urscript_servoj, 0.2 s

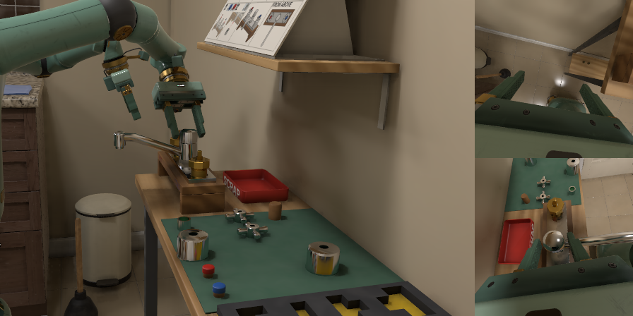R joints 125 -15 -125 62 -120 129 98, 552 -44 135, 10 -66 -75, -99 -17 1, 51. L joints 72 68 -48 129 112 -117 -88, 473 309 120, 34 0 -94, 0 -100 0, 110. Torso joints 231. Base. Camera 299 -1183 385, 30 92 -25, 95 -30 4
servoj([2.1737, -0.2591, -2.1816, 1.0781, -2.0929, 2.2446, 1.7063]) # right
rq_move(136) # right
servoj([1.2509, 1.1913, -0.8348, 2.2541, 1.9547, -2.0411, -1.5281]) # left
rq_move(0) # left
set_torso([0.231])
set_base([0.000, 0.000, 0.0000])

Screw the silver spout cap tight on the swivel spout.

servoj([2.1796, -0.2498, -2.1734, 1.1137, -2.1045, 2.2239, 1.7178]) # right
servoj([1.2519, 1.1908, -0.8353, 2.2545, 1.9553, -2.0424, -1.5268]) # left
set_base([0.000, 0.000, 0.0003])
